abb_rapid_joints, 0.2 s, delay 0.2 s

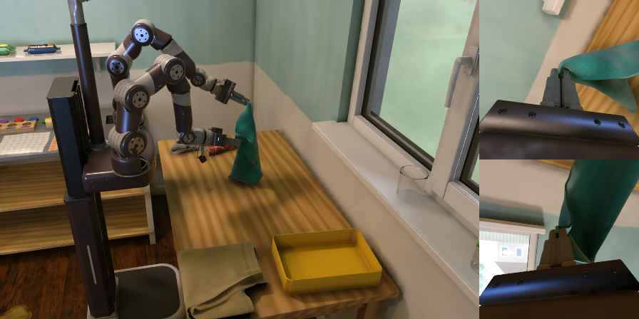R joints -29 13 44 119 20 -67 -22, 479 -37 284, 93 16 -33, -27 91 -32, 3. L joints -10 -5 34 109 0 -20 112, 548 100 403, 86 -16 -48, -50 -29 -81, 6. Torso joints 739. Base. Camera 124 -1555 1074, 21 85 -49, 97 -23 1
T_ROB_R: MoveAbsJ [-28.9,12.6,44.1,119.2,19.8,-66.7,-21.6], vmax, fine, tool0;
T_ROB_R: g_MoveTo 3.3;
T_ROB_L: MoveAbsJ [-10.3,-4.7,34.1,109.5,0.0,-20.3,112.2], vmax, fine, tool0;
T_ROB_L: g_MoveTo 6.2;
Set_torso [739.4];
Set_base [0.0,0.0,0.0];

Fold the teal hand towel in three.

T_ROB_R: MoveAbsJ [-19.0,8.0,38.3,120.1,6.0,-57.5,-31.9], vmax, fine, tool0;
T_ROB_R: g_MoveTo 2.9;
T_ROB_L: MoveAbsJ [-9.3,-3.7,33.6,107.2,0.7,-22.2,107.4], vmax, fine, tool0;
T_ROB_L: g_MoveTo 7.5;
Set_base [0.1,0.1,0.0];
